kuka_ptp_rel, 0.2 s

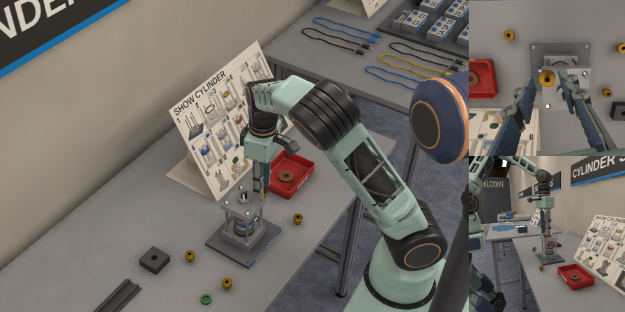R joints -41 31 -68 118 35 55 124, 425 -100 192, -1 -1 -100, -20 98 -1, 38. Torso joints 372. Camera -104 858 1289, 40 -62 -67, -85 -53 -1

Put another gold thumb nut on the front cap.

PTP_REL {A1 -2.37, A2 -3.13, A3 -1.45, A4 -1.29, A5 -4.11, A6 2.11, A7 -2.40}
GRIP(37.4)
